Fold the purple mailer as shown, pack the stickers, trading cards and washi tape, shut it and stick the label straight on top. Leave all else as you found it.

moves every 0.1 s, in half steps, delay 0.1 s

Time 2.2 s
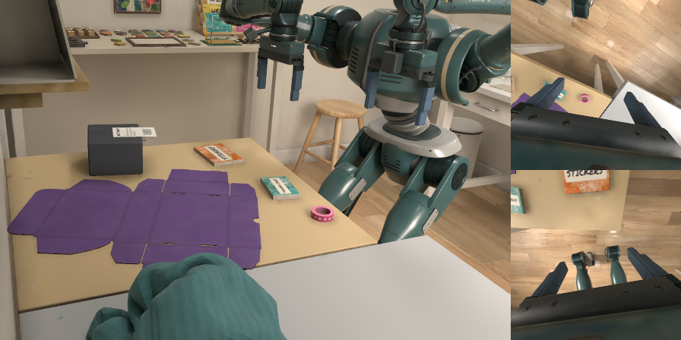C522 R518582574499600499436500577110e488542641 L571572503501600500564499423110e645514515

hold
B502501500
B506505499
B513510499
B520516498
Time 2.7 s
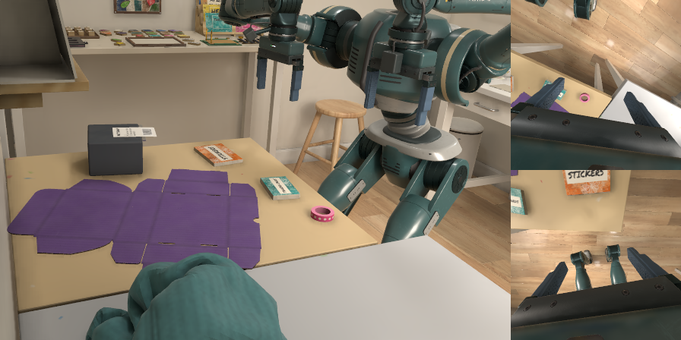C522 R518582572499600499436500577110e488542640 L571571502501600500564499423110e645514514

B527521498
B532525497
B537528497
B541531496
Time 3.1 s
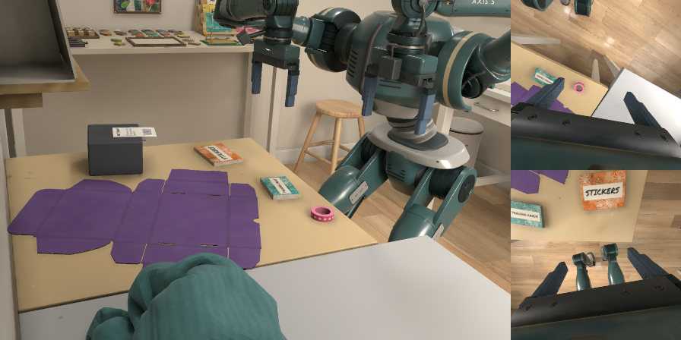C522 R514582558499600499437500577110e485542628 L567571487501600500563499422110e641514500

B544534496
B546536495
B548537495
B548537496
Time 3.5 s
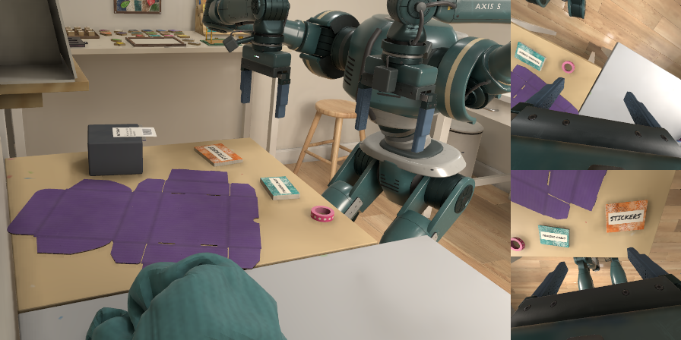C522 R507582532499600499438500578110e478542601 L558571461501600500562499422110e632514471

B547537496
B546536496
B544534496
B540531496
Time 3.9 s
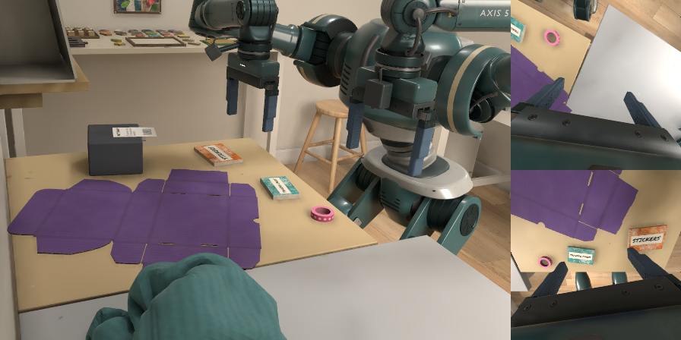C522 R500582509499600499439500579110e472542578 L551572437501600500561499421110e625514446

B536528496
B531524497
B526520498
B519515498
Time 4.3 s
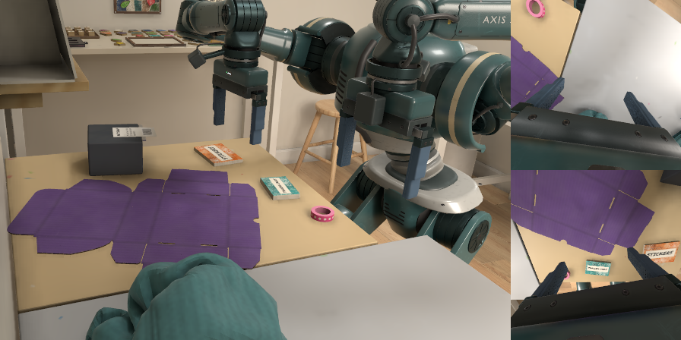C522 R495582494499600500440500580110e469542565 L546572422501600500560499420110e620514432

B513510499
hold
hold
hold
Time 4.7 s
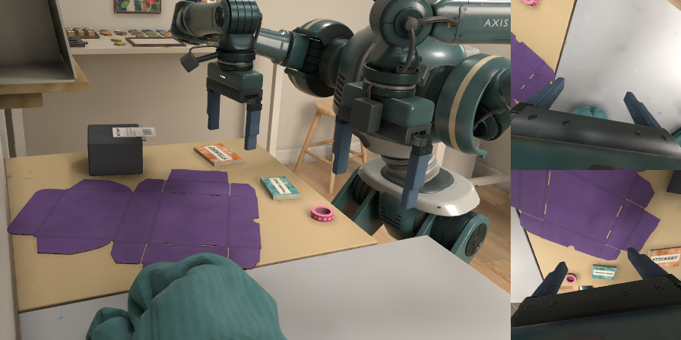C522 R494582489499600500440500580110e467542558 L544572416501600500560499420110e618514425

hold
hold
R487506494493514495500
R476510487489528491500
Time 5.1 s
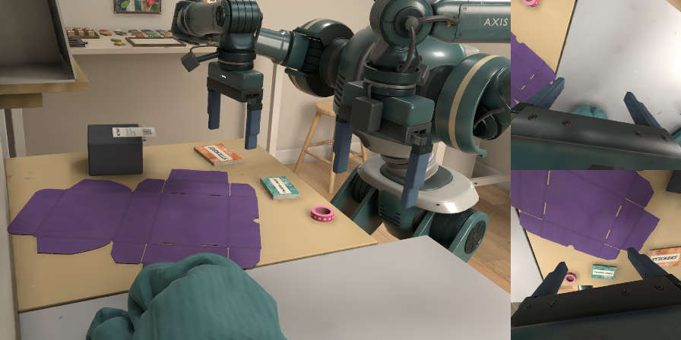C522 R494582489500600499440501580110e467542558 L544572417501600500560499420110e618514425

R469512482486532488500
R469512480486532488460
R469512482488534485460
R469512482488534485460
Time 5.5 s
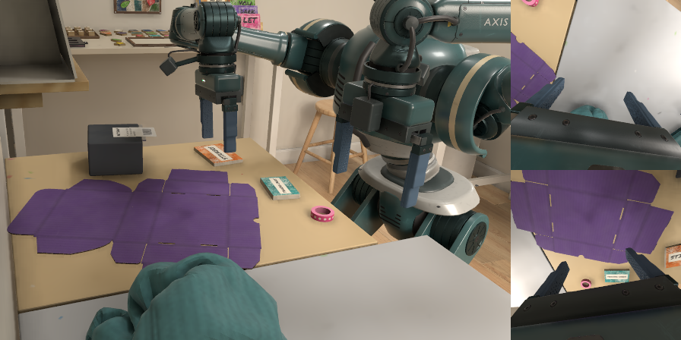C522 R487584485507599488462514591100e465546562 L544571416501600500560499420110e618514425

R467512482488532485460
R467514482488530483460
R467514480490532483460
R467514480492532483460
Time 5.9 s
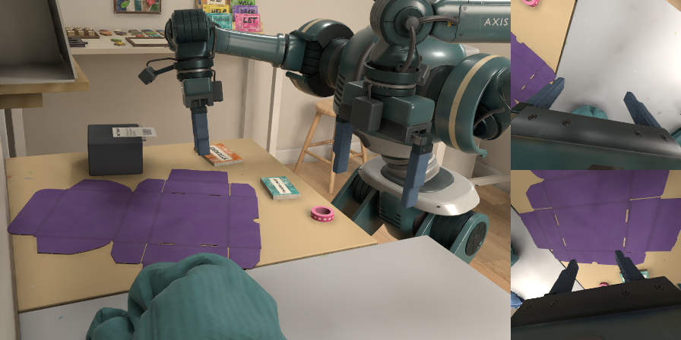C522 R480587481516596476490525596059e464552567 L544571416501600500560499420110e618514425

R467514480491530481460
R467514480491530481460
R467512480491530479460
R467512480491530479500
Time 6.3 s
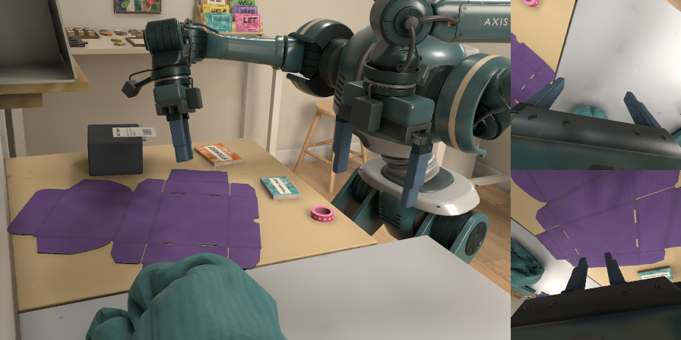C522 R473590476524591466516531594023e463556568 L544571416501600500560499420110e618514425

R467514482493530479500
R470512484495530478500
R474510485495528476500
R476508485493528475500
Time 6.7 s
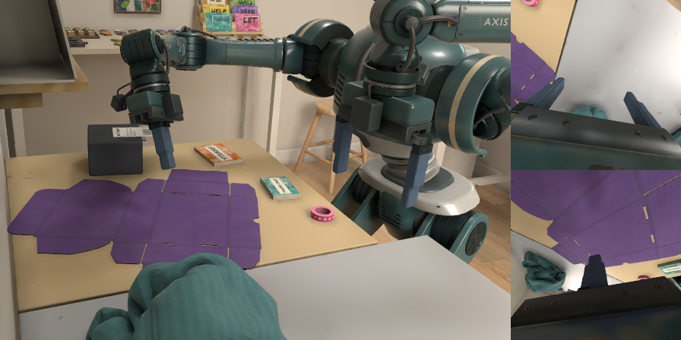C522 R466593472531585457541529586000e463561569 L544572416501600500560499420110e618514425

R478510487495528474500
R483508490497524476500
R491504495498514484500
hold
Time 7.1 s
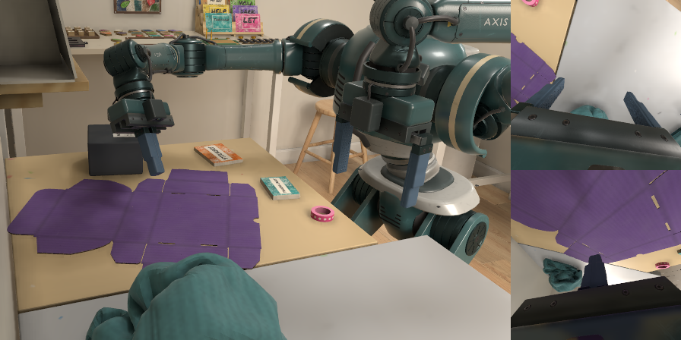C522 R463594470536578449558524578000e463564570 L544572416501600500560499420110e618514425

hold
hold
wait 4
L502496500500500502500
L504492499501500504500
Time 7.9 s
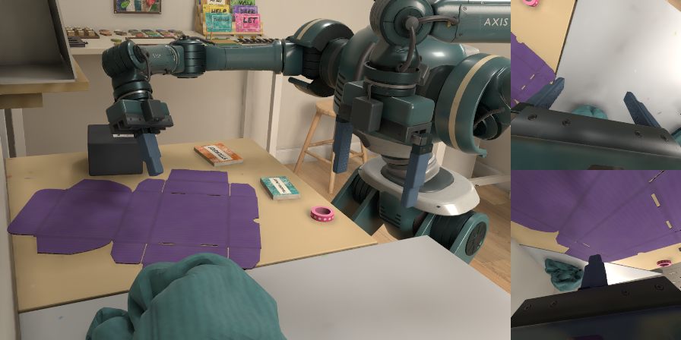C522 R463594470537578449559523577000e463564570 L544572416501600500560499420110e618514425

L504488499501500504500
L506484499501500506500
L508480499499500508500e523498505
L510478499499502510500e527498507
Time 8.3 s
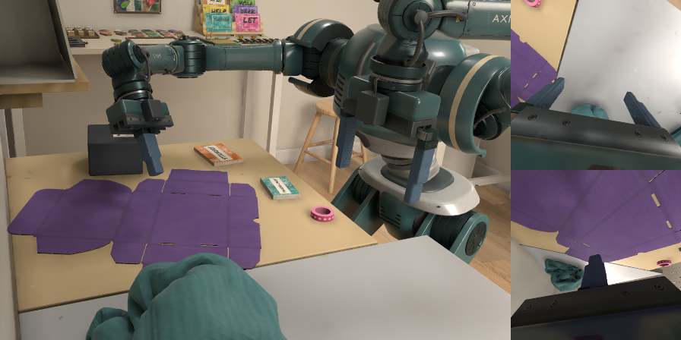C522 R463594470537578449559523577000e463564570 L545569416498600500560502420110e621515425

L510474499502502512500e531502506
L512472498502502514500e535506505
L514468500502502516500e539508507
L517464504500504518500e541510507
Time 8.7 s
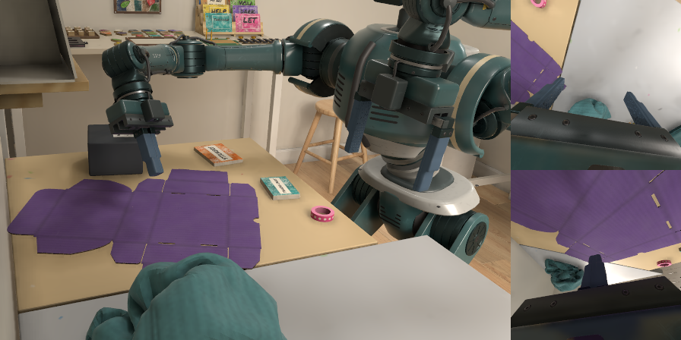C522 R463594470537578449559523577000e463564570 L547564416489599501559507420110e627515426

L517464504500504518500e545514506
L517462506501504520500e545518506
L517460508501506522500e545522506
L519458510501508524500e547528506
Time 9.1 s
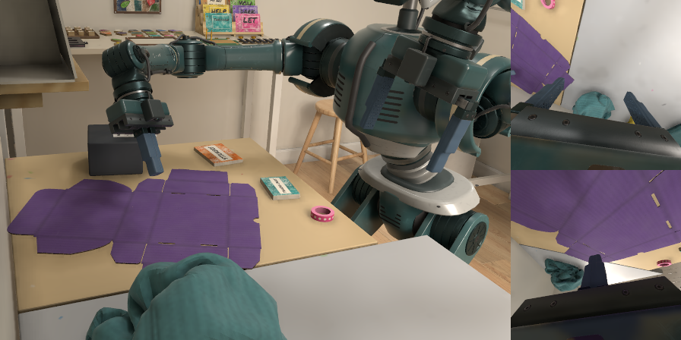C522 R463594470537578449559523577000e463564570 L551555417473596502554517418110e639520428

L520458514501508526500e547532506
L518458516500510528500e545538504
L516458516500510528500e541542503
L512460515500510532500e538548501
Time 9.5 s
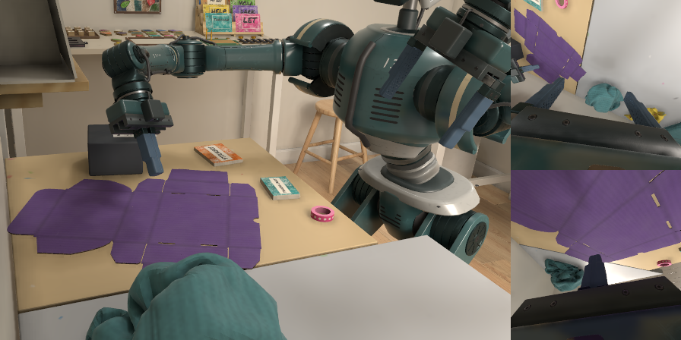C522 R463594470537578449559523577000e463564570 L554547420457590504546526415110e647525429

L504464512501508538500e534558496
L486472502502504546500e525572489
L459484481509496551500e514582482
L435498464513488553500e499582478
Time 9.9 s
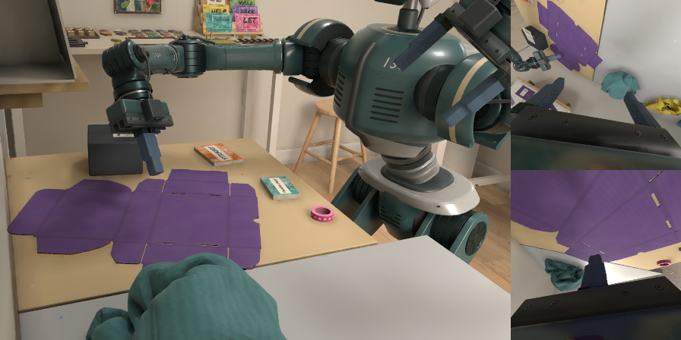C522 R463594470537578449559523577000e463564570 L555539422433574507532537413110e654538428

L424512456517482550500e489576477
L422520456520480548500e483572478
L422526460520482546500e480568483
L423530468520484544500e478566483
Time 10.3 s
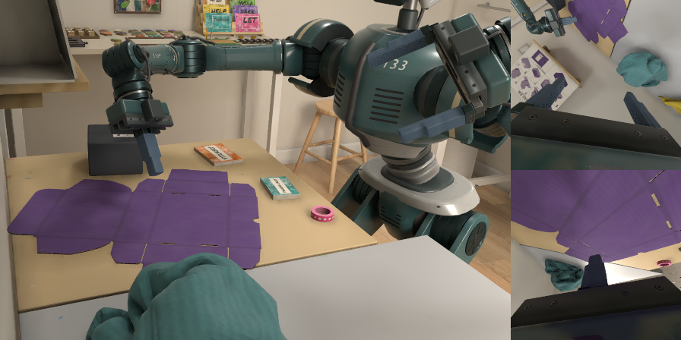C522 R463594470537578449559523577000e463565570 L538542413408540504522559423110e652557423

L426530477522488542500
L430526493520492544500
L434524507518494546500e468562490
L442518522516498546500e465558493
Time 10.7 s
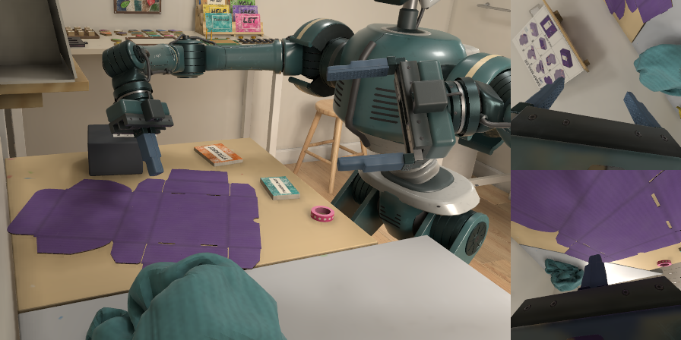C522 R463594470537578449559523577000e463564570 L524547409401513501509573432110e647568420

L448506535509502549500e461556493
L456494546497504553500e453556494
L463478559477504557500
L469462571457500560500
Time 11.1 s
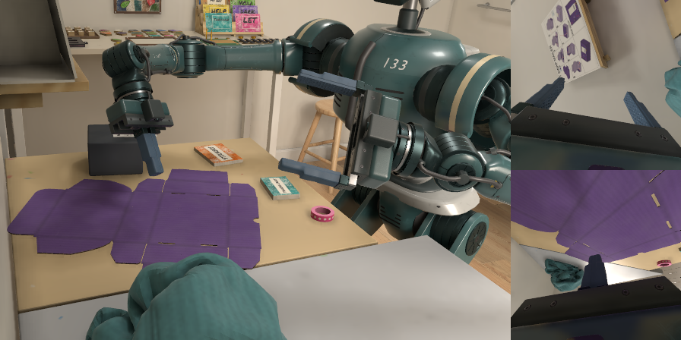C522 R463594470537578449559523577000e463564570 L512549416403477502481575436110e638580419

L474452582439496560500e424540492
L480452589425490558500e424518488
L485456597415484558500e424504488
L488464605413480558500e422496490
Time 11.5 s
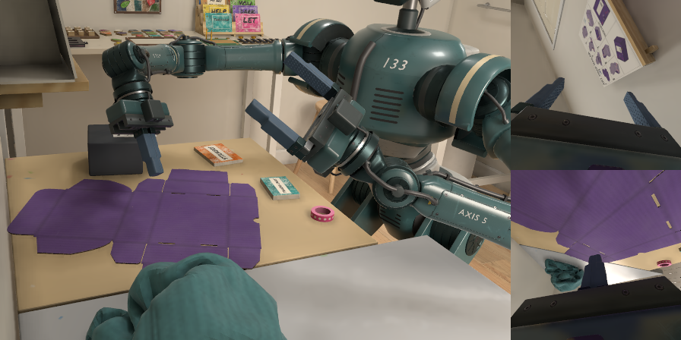C522 R463594470537578449559523577000e463564570 L506539433421442519459528413110e623589417

L489476612411480560500e422488492
L492490620411482560500e423482494
L492504626411486562500e425472494
L496522626412490564500e425464496
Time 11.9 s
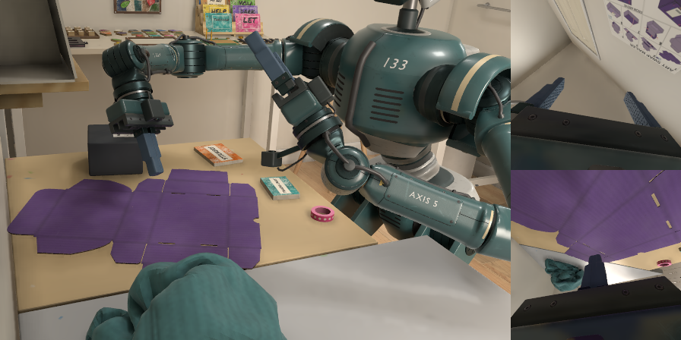C522 R463594470537578449559523577000e463564570 L503534460447436556480445419110e602585414

L498538621414496566500e427460499
L501556613416502566500e432456503
L501570603418506565500e436450504
L502582589420510565500e439448508
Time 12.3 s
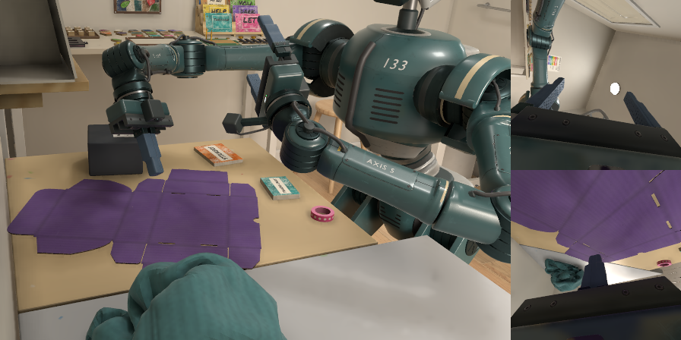C522 R463594470537578449559523577000e463564570 L503541482469459586514409462110e590579414

L501592570421516561500e441446512
L499596551423522557500e447440513
L496598529426524554500e453440514
L493596509428526550500e456442518
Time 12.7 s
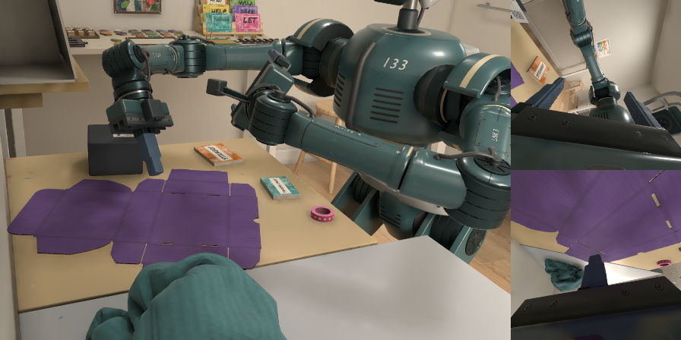C522 R463594470537578449559523577000e463564570 L503560498489506599554417511110e578568416

L491592491429528546500e460446519
L487584478433530539500e466442521
L485574464434532535500
L483564450437530528500
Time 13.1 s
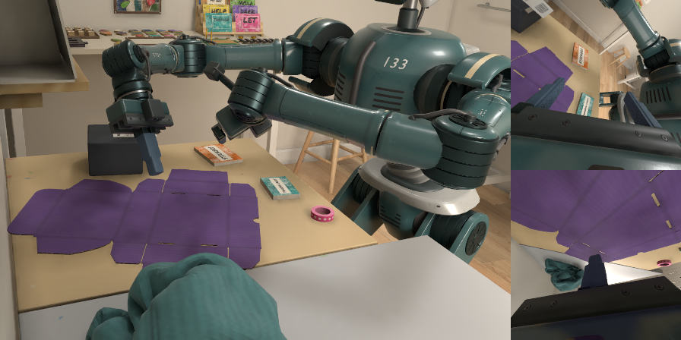C522 R463594470537578449559523577000e463564570 L501580497499553585582452531110e570556420

L482550442441530524500
L482540438444528521500e481452523
L481528436448526517500
L481518436451522512500
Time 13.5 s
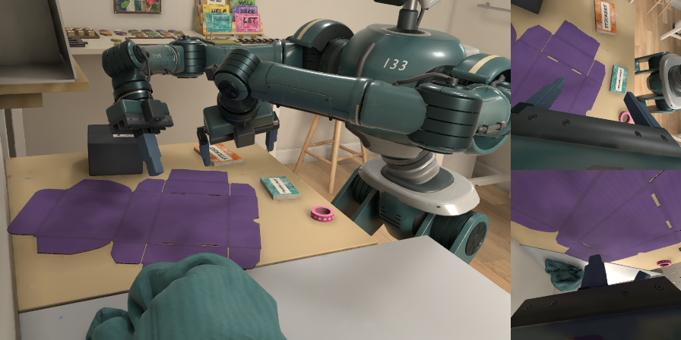C522 R463594470537578449559523577000e463564570 L497591485502584554595482525110e565546425

L484510438457520510500
L484504442461518509500
L487498449465516507500
L488494455470512504500
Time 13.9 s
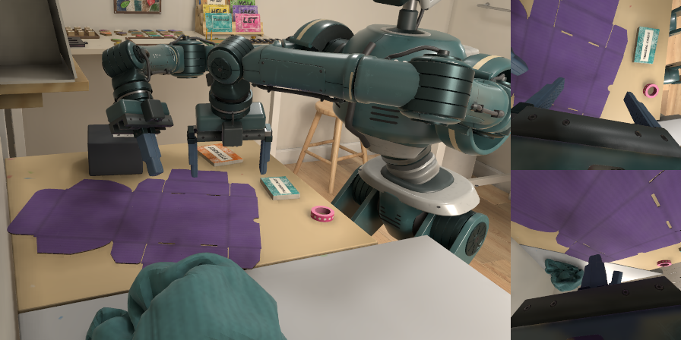C522 R463594470537578449559523577000e463564570 L494594471501597523599496513110e562539429

L491494463476510503500
L494494469480508501500
L495494478484506500500
L496496486490504501500
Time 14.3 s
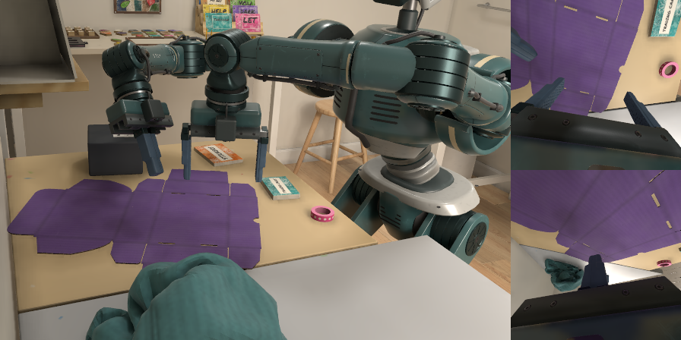C522 R463594470537578449559523577000e463565570 L492593463501600504600499506110e561535432

hold
L500500498
hold
hold
L500504502500500500490
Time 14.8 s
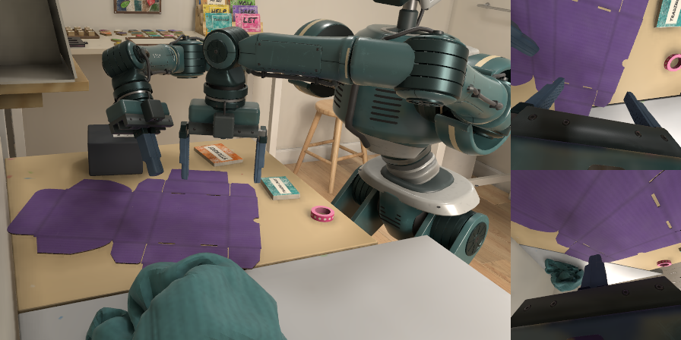C522 R463594470537578449559523577000e463565570 L491592461500600500600500504110e561534432

L499530510
L497558521e486518504
L497576521
L498578516
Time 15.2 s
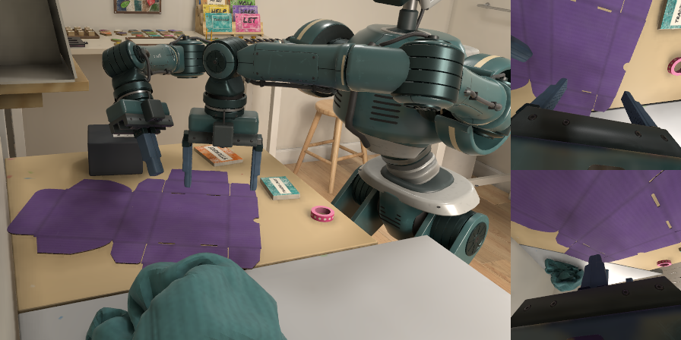C522 R463594470537578449559523577000e463564570 L491600464500600500600500504100e558537433

L499570508
L499556504
L498544502
L500536500
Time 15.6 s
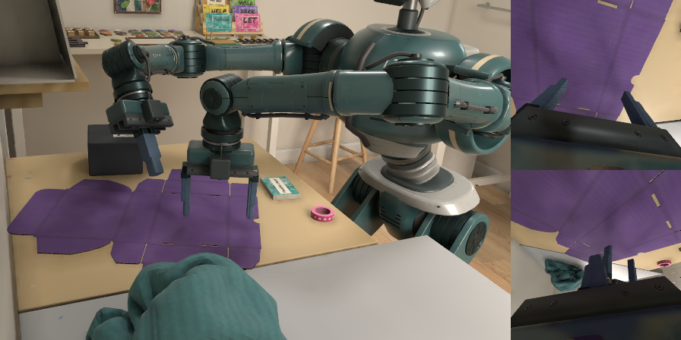C522 R463594470537578449559523577000e463564570 L491613466500600500600500504100e556543433

L500522500
L502508500500498500500
L508508499500494500500
L516510498500486500500
